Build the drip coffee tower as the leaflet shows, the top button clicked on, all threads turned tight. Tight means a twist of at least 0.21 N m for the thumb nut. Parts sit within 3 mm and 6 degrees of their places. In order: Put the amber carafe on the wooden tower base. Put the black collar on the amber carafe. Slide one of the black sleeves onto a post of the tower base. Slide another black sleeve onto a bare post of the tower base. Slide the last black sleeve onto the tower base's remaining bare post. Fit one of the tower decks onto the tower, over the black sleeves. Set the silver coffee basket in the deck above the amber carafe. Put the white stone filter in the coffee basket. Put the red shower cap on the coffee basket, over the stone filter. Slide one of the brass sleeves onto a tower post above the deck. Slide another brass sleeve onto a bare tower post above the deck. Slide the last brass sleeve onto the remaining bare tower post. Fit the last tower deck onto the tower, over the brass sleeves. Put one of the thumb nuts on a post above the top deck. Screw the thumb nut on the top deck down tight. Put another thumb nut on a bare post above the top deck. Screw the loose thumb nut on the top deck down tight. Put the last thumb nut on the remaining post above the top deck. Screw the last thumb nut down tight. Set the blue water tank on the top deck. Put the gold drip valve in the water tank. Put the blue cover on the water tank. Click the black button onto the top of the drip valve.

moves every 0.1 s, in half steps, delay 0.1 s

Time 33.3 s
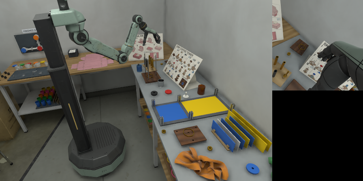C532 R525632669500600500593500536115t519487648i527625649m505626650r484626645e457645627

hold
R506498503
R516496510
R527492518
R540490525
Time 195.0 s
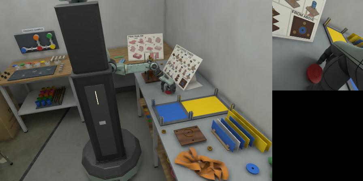C532 R555710579500600500593500463047t519511649i519601650m508552590r487548580e440642575

R500504500
hold
hold
R499500501t500505500i500496500
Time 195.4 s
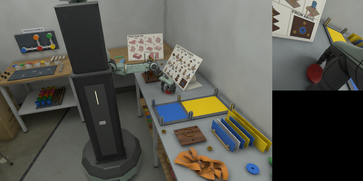C532 R555710579501600500593499463046t519511648i519601650m508552590r487548580e440642575

R499496501t500507500i500495500
hold
Rt500505500i500495500
Rt500504500i500495500
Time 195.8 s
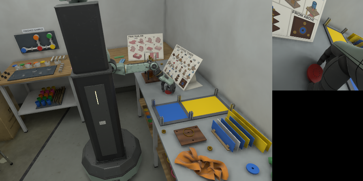C532 R554709580500600500593500463037t519518649i519595650m508552590r487548580e440642575

Rt500504500i500495500
Rt500503500i500495500
Rt501502500i501497500
Rt501507499i501493499m500500497r500500497
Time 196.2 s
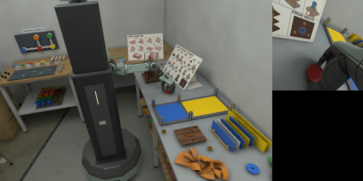C532 R555709580500600500593500463034t519519649i519592650m508552590r487548580e440642575

Rt501512498i502488498m500499496r500500496
hold
Rt500513498i501487498m500500496r500500496
R500496500m500500496
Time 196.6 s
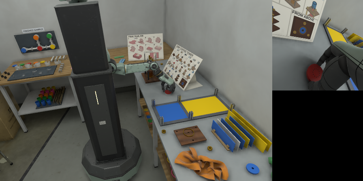C532 R555709580500600500593500463031t519520648i520591650m508551585r487548576e440642575

R500484500m500500496r500500497
R499466501t501513498m500500496r500501497
R499444513500494500500
R500428525500488500500m500500496r500501497
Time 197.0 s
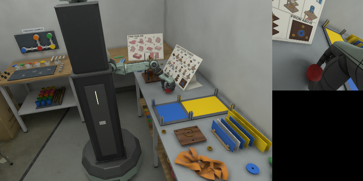C532 R554702581501600501593500464031t519521648i519591650m508552580r487549571e439642575

R500416537499484501500
R499412547499482501500m500501498r500501497
R497412557500478500500
R494418565501474501500m500502499r500501498
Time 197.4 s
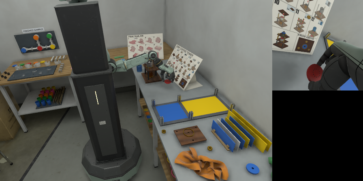C532 R554683591501600500597499477032t519521648i519591650m508552577r487550568e440642577

R490420569501474501500
R485424572501472501500
R480428574501470501500
R476432575501470501500
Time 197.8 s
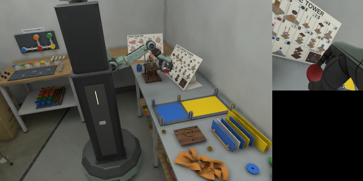C532 R551667606501600500600499498032t519521648i519591650m508554576r487551567e443641581

R470434578500470500500
R466438579500468500500
R461442576500468503500
R455444576500468503500
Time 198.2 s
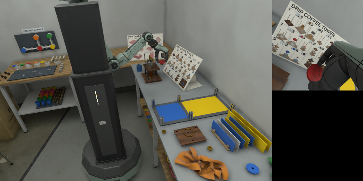C532 R543653623501600500598499521032t519521648i519591650m508554576r487551567e445639585

R449448576501468501500
R444454574501466501500
R438462571501466501500
R438474565501468501500
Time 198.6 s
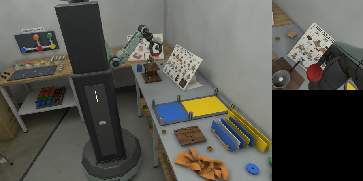C532 R531643639501600500589499545032t519521648i519591650m508554576r487551567e445638590

R442502555501470501500
R451530544501476501500
R468554527501484501500
R483566511501492501500
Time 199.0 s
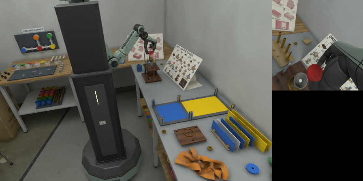C532 R521648649501600500580499560032t519521648i519591650m508554576r487551567e439641590

R494560503
R499546501
R500532500
R500520500
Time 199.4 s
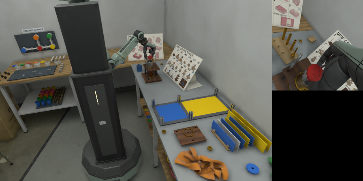C532 R520659649500600501579500561032t519521648i519591650m508554576r487551567e435642587

R499510499500500500500
hold
hold
hold
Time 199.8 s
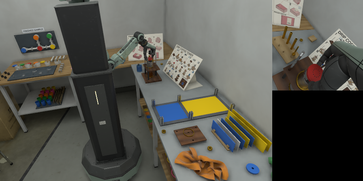C532 R520660649500600501579500561032t519521648i519591650m508554576r487551567e434643586

R500508500
R501518499
R501518499
R500514500
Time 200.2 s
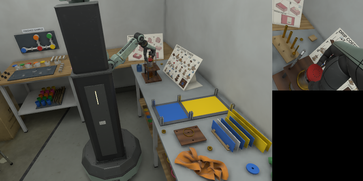C532 R520663649500600501579500561032t519521648i519591650m508554576r487551567e433643586

R500512500
R499510501
R499506501
hold
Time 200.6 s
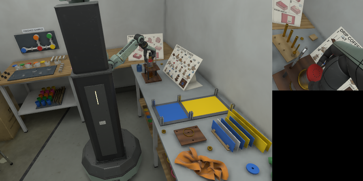C532 R520665649500600501579500561033t519521648i519591650m508554576r487551567e432643585

hold
Rt500510499i501490499r500501500
Rt500503500i500497500r500501500
Rt500499500i500501500r500499500
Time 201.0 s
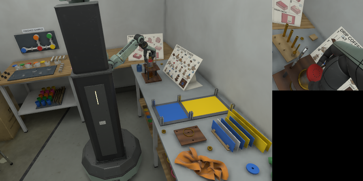C532 R520665649500600501579500561033t519520648i519591650m508554576r487552567e432643585

Rr500499500
Rt500499500i500501500
hold
Rt500497500i500503500
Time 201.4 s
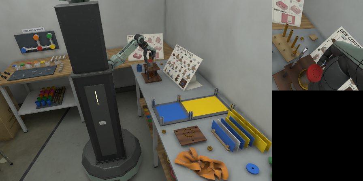C532 R520665649500600501579500561036t519518648i519593650m508554576r487551567e432643585

Rt500494500i500506500m500499504r500499504
Rt500495500m500499508r500499506
Rm500498509r500497508
Rt501500500i501501500m500500507r500499507
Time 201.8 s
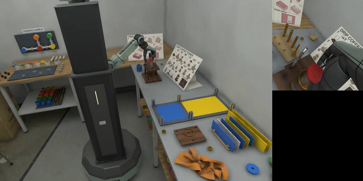C532 R520665649500600501579500561043t519513648i519598650m508552584r487549573e432643585

Rm500500505r500499506
hold
Rm500500502r500500502
R500496500
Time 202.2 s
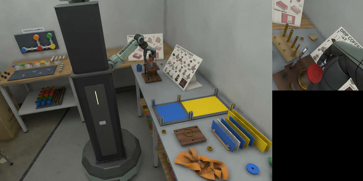C532 R520665649500600501579500561043t520514648i520599650m508552589r487548579e432643585

R500482500
R500466500
R500446500m500500501
R501432501t500502500i500498500
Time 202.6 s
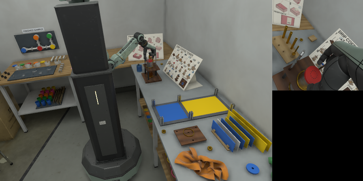C532 R520658649500600501579499561043t520514648i520599650m508552589r487548579e435642587

R504432507501502501500t500506500i500495500
R509446517503504503500t500509500i500492500
R520472537504506504500t500511500i500490500
R530494555507510504500t499510500i500489500
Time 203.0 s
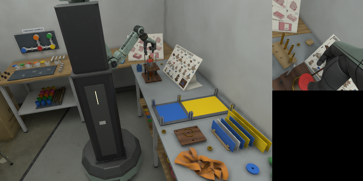C532 R522647653499600503581499559030t520522648i520591650m508552590r487548579e442639592

R534512573510514504500t499505500i500494500
R537522585513518504500t501511498i502487498m500500498r500500499
R535530589514520506500t501498500i500499500m499500500r500500501
R530536589516522504500t500500501i500498500
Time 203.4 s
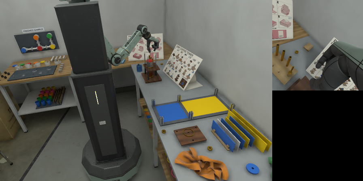C532 R530651671495599511588499548015t520532648i521579649m508552589r487548579e448635600

R523544588516524504500t500499500i499500500m500500501r500500501
R514552585518524504500t502522495i503478494m500500498r500501497
R506562579518526504500t500501500i499500500m500501500r500500499
R499568572518526504500t500506499i500496499m500501500
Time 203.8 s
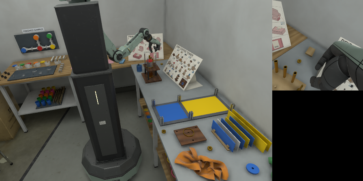C532 R534662690493597524595499531001t521541646i522569647m508552588r487549578e449632607

R492570562518524504500t499490502i498512503m500500501r500500502
R486570548518522504500t499495501r500500501
R487558530513516501500
R490544516507510501500
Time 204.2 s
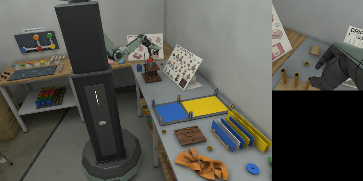C532 R532676702494593536599500516015t519532648i520580650m508552589r487548580e447632610

R496530504
R499520501i500501500
R500510500
hold
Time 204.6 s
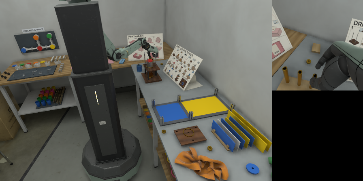C532 R531680702495593537599500514016t519531648i520581650m508552589r487548580e446632610

hold
hold
R499510499
R499522499
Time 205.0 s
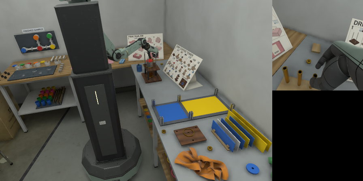C532 R531681702495593537599500514016t519531648i520581650m508552589r487548580e446632610

R499526499
R500524500t500501500i500499500
R501520499t500504500i500496500
R501514499
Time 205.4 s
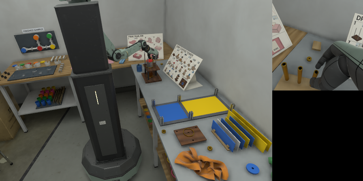C532 R531686702495593537599500514015t519532648i521580650m508552589r487548580e446632610

Rt500504500i500496500
Rt500504500i500496500
Ri500496500
Rt500503500i501496500
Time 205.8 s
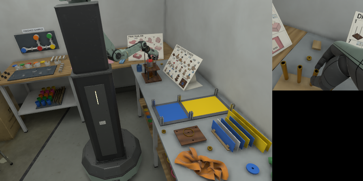C532 R531687702495593537599500514007t520537648i521575650m508552589r487548580e446632610

Rt500503500i501495500
Rt500504500
Rt500504500i500496500
Rt500502499i500497499
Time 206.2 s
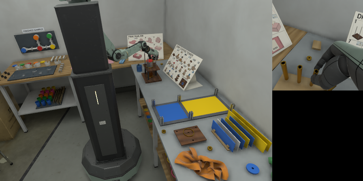C532 R531687702495593537599500514003t519540649i522571650m508552589r487548580e446632610

Rt501507498i501492497m500500498r500500497
Rt501513496i502487495m500500496r500500496
R499498501t501514495i502487495
R499484501t502514496i502487496m500500496r500500496
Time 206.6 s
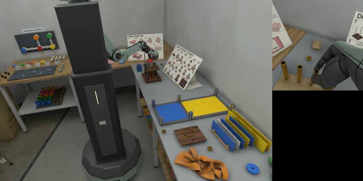C532 R531687702495593537599500514000t518541648i522569649m508552586r487548576e446632610

R500466500m500500496
R504446493501504496500m500500496r500500497
R507428484501506493500m500500496r500501497
R506416472501508487500
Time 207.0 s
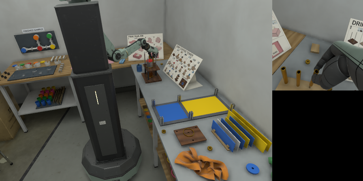C532 R532676701498593538599497512000t518541648i522569650m508553581r487549572e445633608

R507410459503512480500t504514496m500500496r500501497
R503412449501512479500
R499412445501512479500m500501497r500501497
R494416441500512480500
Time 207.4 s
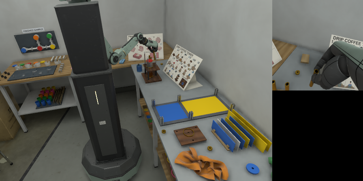C532 R533657690516591539598482503000t519542648i522569650m508553577r487550569e439637603

R489420435499512482500
R483424432499512482500t503513496m500501499r500501499
R477426432499512482500
R473428431497510483500
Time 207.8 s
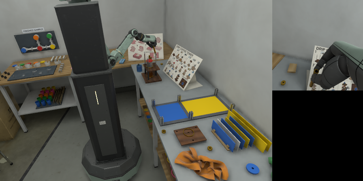C532 R530640675532588536595468494001t519542648i522569650m508554576r487551567e432641596

R470432428497510483500
R467436428499510484500
R466440432497510486500
R470452445497508489500
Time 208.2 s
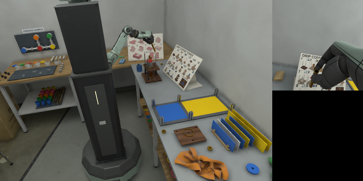C532 R524625660544583533589457488001t519542648i522569650m508555576r487551567e426644589

R476466459497506492500
R484484473497504494500
R493502487
R497514494
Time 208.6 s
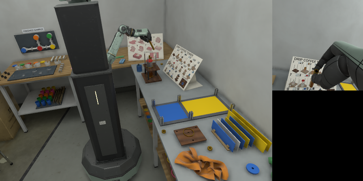C532 R520621653549582530587453486001t519542648i522569650m508555576r487551567e422645586

R500516497
R500508500
hold
hold
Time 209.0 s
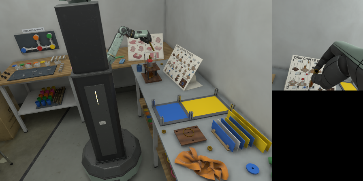C532 R520623653549582530587453486001t519542648i522569650m508555576r487551567e421645584

R500500500
R500502500
R503508500499502496500
R507514499496502493500
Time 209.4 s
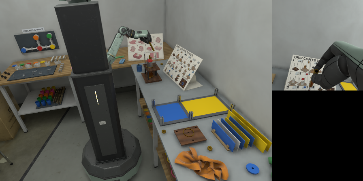C532 R521624653550581529587452485001t519542648i522569650m508555576r487551567e421645584

R508518500497500494500
R510518499
R508512497
R507508499
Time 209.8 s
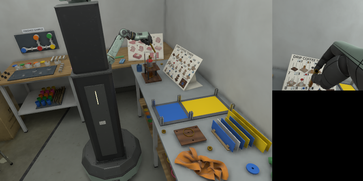C532 R523627653552581528585450486001t519542648i522569650m508555576r487551567e420645582

R507504499500500503500
R510502499501500507500
R514498497503500511500
R517496497503500517500t504513496
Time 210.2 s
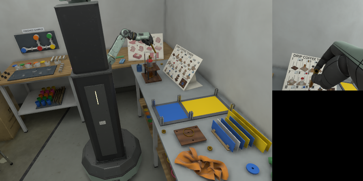C532 R525628652548583529588454486001t519542648i522569650m508555576r487551567e422645584

R521494496503500523500
R527494496504500527500
R528494494506500528500
R527496496504500527500
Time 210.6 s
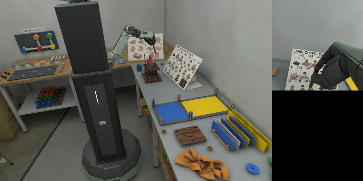C532 R530628652531589532595472484001t520541648i522569650m508555576r487551567e433642591

R527500496503500528500
R528502494504500530500
R523502494504500524500
R516500496501500516500
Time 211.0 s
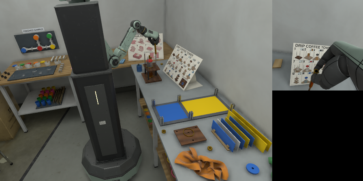C532 R535628651513593535598493484001t520541648i522569650m508555576r487551567e445637595

hold
R500498500500500503500
hold
hold
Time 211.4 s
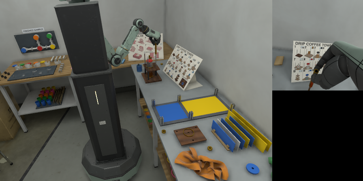C532 R535628651509593535599497484001t520541648i522569650m508555576r487551567e447636596

R500516500
R500536500
R499560499
R499578499
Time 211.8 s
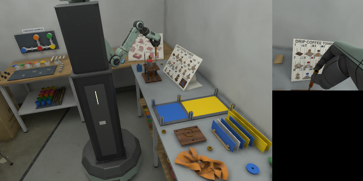C532 R535636651509593535599497484001t520541648i522569650m508555576r487551567e443638594

R499588499
R500582500
R500564500
R500546500
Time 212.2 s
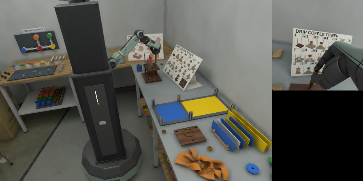C532 R535653651509593535599497484001t520541648i522569650m508555576r487551567e436642589

R500530500
R500518500
R500508500
hold
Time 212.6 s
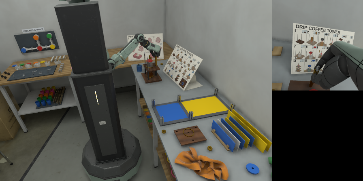C532 R535658651509593535599496484001t520541648i522569650m508555576r487551567e434642587

hold
Rt502510497i502490497
Rt501503499i501497499
Rt500499500i500501500
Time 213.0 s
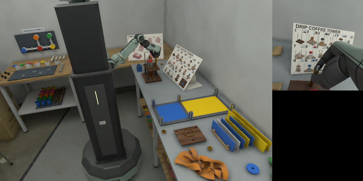C532 R535658651509593535599496484002t520541648i522569650m508555576r487551567e434642587

hold
Rt500499500i499501500
hold
Rt500497500i499503500
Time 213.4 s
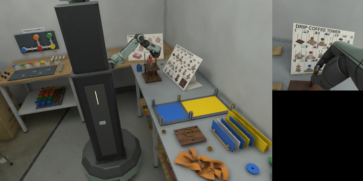C532 R535658651509593535599496484005t520539648i521571650m508555576r487551567e434642587

Rt500493500i499508499m500498503r500499504
Rt500493500i499508500m500499504r500497507
Rt500496500m500499509r500497508
Rm500500506r500499507
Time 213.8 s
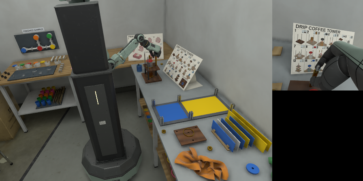C532 R535658651509593535599496484015t519532648i520579650m508553581r487548574e434642587

Rr500500505
Rm500500503r500500504
hold
R499496499m500500503
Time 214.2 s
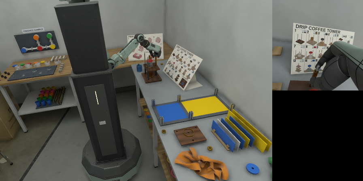C532 R535658651509593535599496484015t519532648i520580650m508553586r487548579e434642587

R499484496m500500503
R497470492
R497456489m500500502
R497450489t500499500i500502500
